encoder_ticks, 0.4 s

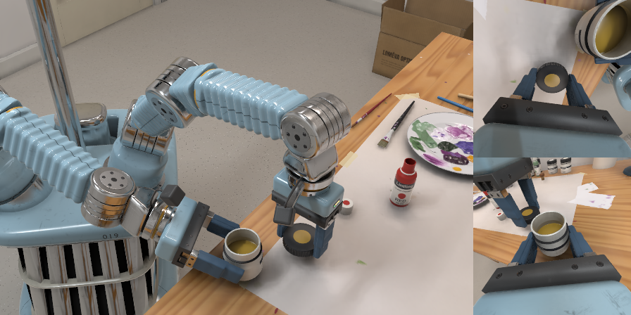R joints -44 53 0 67 57 18 102, 560 363 35, 34 88 -34, 93 -36 0, 61. L joints -9 38 -64 42 20 102 97, 539 466 41, 0 0 -100, -71 -70 0, 58. Torso joints 234. Camera 1075 300 683, -75 9 -65, 11 99 0
1545,2652,2050,2806,2700,2258,3210,61,1948,2483,1322,2528,2276,3204,3152,58,234

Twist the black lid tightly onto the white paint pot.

1554,2651,2091,2836,2716,2226,3171,52,1945,2488,1301,2419,2302,3310,3378,49,234
